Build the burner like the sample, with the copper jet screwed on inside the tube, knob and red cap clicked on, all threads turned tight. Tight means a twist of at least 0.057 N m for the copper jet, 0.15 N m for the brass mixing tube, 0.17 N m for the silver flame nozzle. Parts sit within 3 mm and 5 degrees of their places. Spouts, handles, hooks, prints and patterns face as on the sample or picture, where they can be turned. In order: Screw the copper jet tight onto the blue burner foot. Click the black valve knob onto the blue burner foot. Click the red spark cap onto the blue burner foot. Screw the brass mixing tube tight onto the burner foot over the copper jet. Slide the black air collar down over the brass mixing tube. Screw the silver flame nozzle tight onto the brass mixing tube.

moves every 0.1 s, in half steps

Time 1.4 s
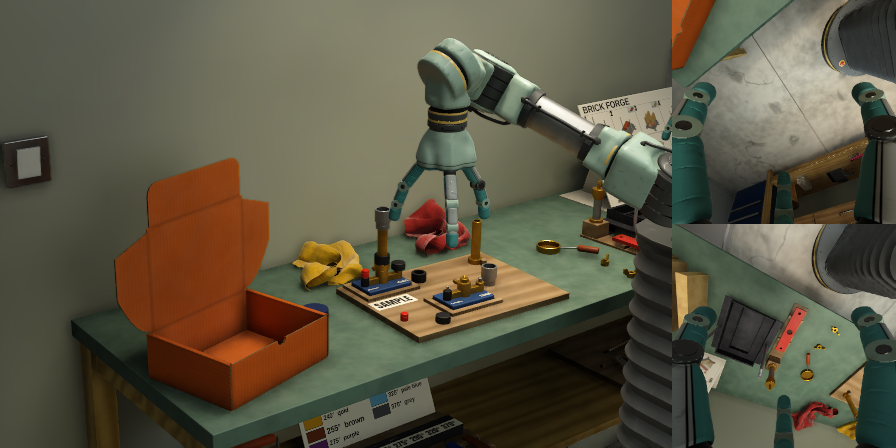C520 R706662836500600500417500445142t500418647i571541647m429541647e772623823 L547648662500600500583500555142t500582647i571459647m429459647e570606725

R501498499 L501498499
B500503503
B501511510
B502523520
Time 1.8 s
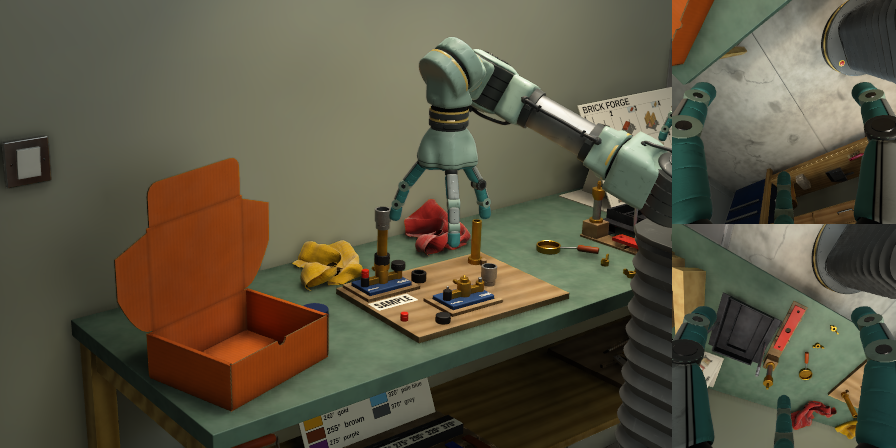C520 R703663836499600500418499443142t500418647i571541647m429541647e769623823 L547647659500600499582501557142t500582647i571459647m429459647e568607723

B503536529
B503546538
B504555546
B504561552
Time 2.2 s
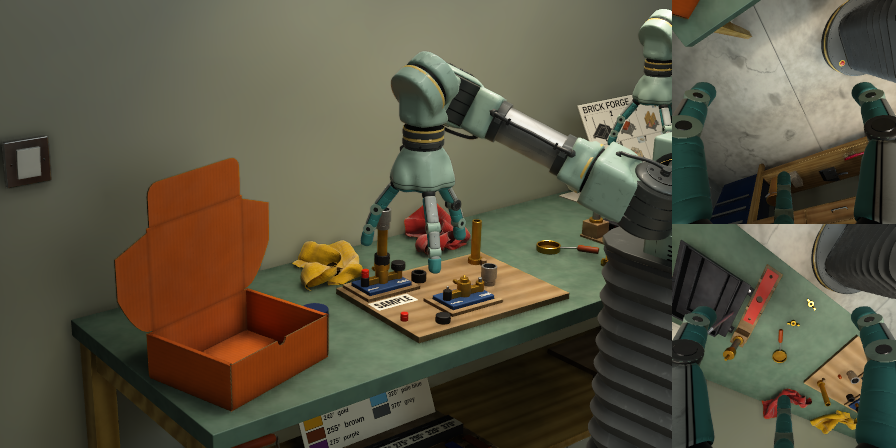C520 R674662827500600500423500436142t500418647i571541647m429541647e741623822 L536648637500600500577500564142t500582647i571459647m429459647e552607701

B504565555
B503566556
B503565555
B503562553
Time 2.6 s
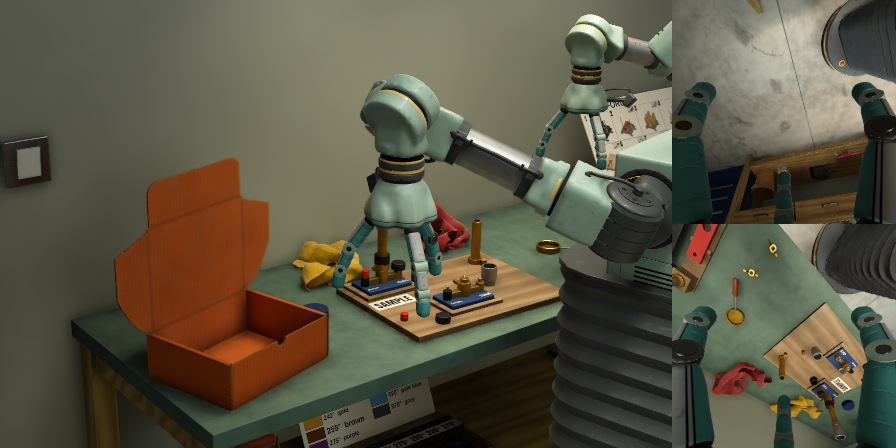C520 R628662806500600500436500423142t500418647i571541647m429541647e700623814 L525648594500600500564500577142t500582647i571459647m429459647e532606665

B503557548
B503550542
B503541534
B502530525
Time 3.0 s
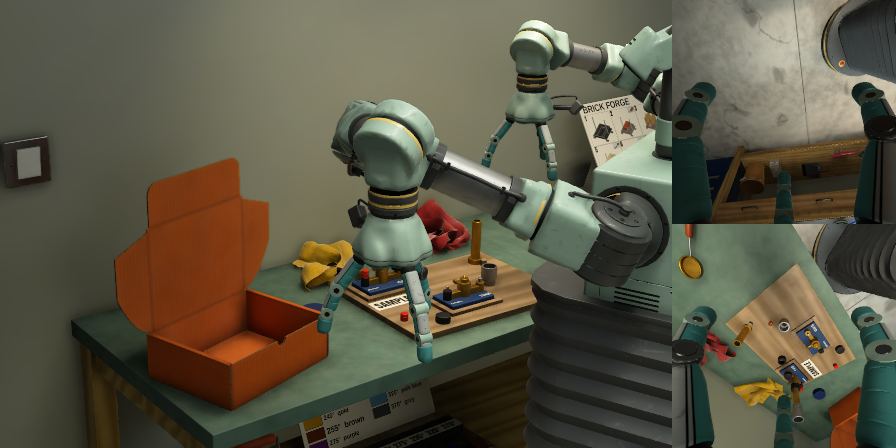C520 R599662787501600500445501417142t500418647i571541647m429541647e669623803 L522649564500600500555499583142t500582647i571459647m429459647e520606635

B502517515
hold
hold
hold
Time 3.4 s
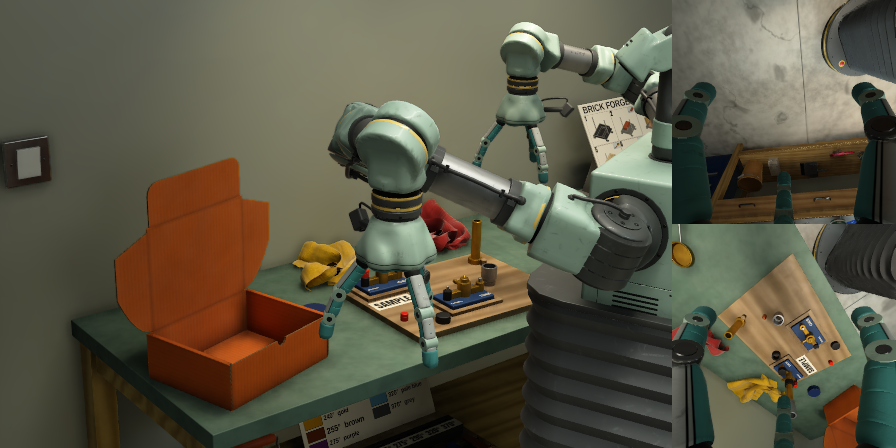C520 R597662786500600500446500416142t500418647i571541647m429541647e663624800 L523648562500600500554500584142t500582647i571459647m429459647e518606629

hold
hold
hold
hold
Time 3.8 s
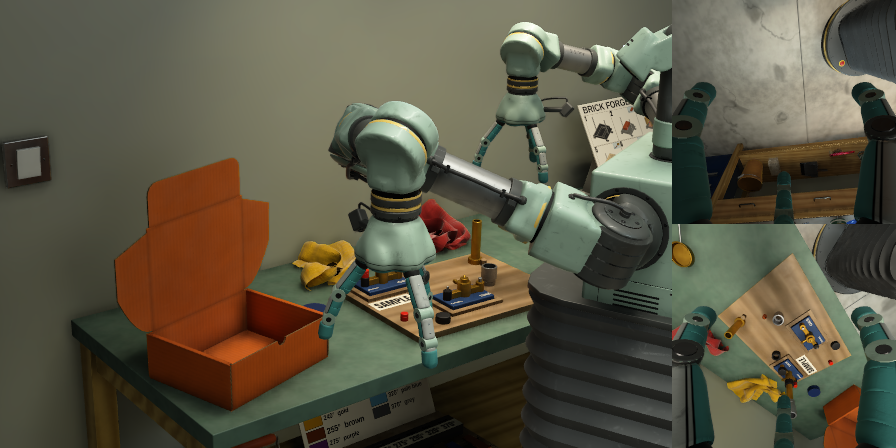C520 R596662785500600500446500416142t500418647i571541647m429541647e662623800 L522648562500600500554500584142t500582647i571459647m429459647e518607628

hold
hold
R504494501t500502500i498499500m502499500
R501490501t500511500i491495500m509495500
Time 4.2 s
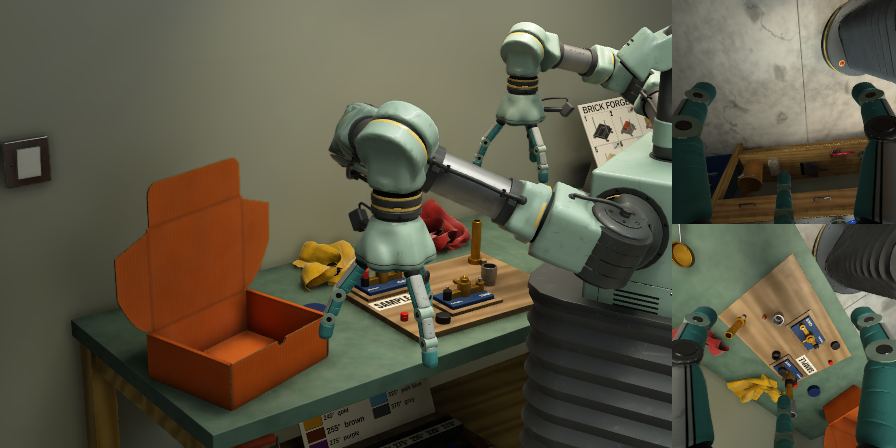C520 R597662785500600500446500416142t500420647i569540647m431540647e662623800 L523648562500600500554500584142t500582647i571459647m429459647e518607628

R500488500t500512500i490494500m510494500
R500492500500496500500t500510499i491495499m509495499
R500496500500480500500t500507499i491495499m509495499
R500500503500458500500t500506500i490494500m510494500
